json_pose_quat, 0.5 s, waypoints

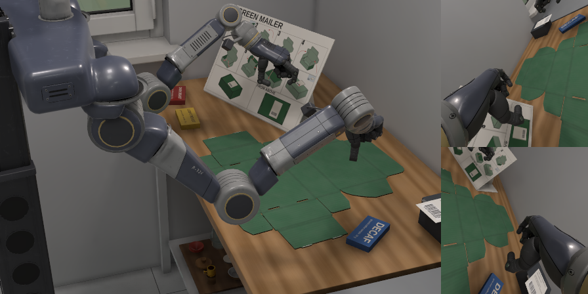R 656 -193 974, 19 10 -98, 68 70 21, 30, tips 16 15 108, 16 78 108, 6 44 74, -10 40 66, -22 39 60. L 657 193 973, 20 -10 -98, -68 70 -21, 31, tips 16 -15 109, 16 -79 109, 6 -44 74, -10 -40 66, -21 -39 60. Base. Camera -191 -1319 1769, 35 79 -50, 91 -41 0
{"right": {"position": [0.656, -0.193, 0.974], "rotation": [0.070, 0.378, 0.919, 0.084], "gripper": 0.030, "thumb": [0.016, 0.015, 0.108], "index": [0.016, 0.078, 0.108], "middle": [0.006, 0.044, 0.074], "ring": [-0.010, 0.040, 0.066], "little": [-0.022, 0.039, 0.060]}, "left": {"position": [0.657, 0.193, 0.973], "rotation": [0.073, -0.376, 0.920, -0.084], "gripper": 0.031, "thumb": [0.016, -0.015, 0.109], "index": [0.016, -0.079, 0.109], "middle": [0.006, -0.044, 0.074], "ring": [-0.010, -0.040, 0.066], "little": [-0.021, -0.039, 0.060]}, "base": [0.000, 0.000, 0.000]}

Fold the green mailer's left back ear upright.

{"right": {"position": [0.655, -0.192, 0.948], "gripper": 0.027, "thumb": [0.015, 0.017, 0.107], "index": [0.016, 0.076, 0.108], "middle": [0.006, 0.043, 0.075], "little": [-0.021, 0.039, 0.059]}, "left": {"position": [0.656, 0.194, 0.947], "gripper": 0.027, "thumb": [0.015, -0.018, 0.106], "index": [0.016, -0.076, 0.107]}}
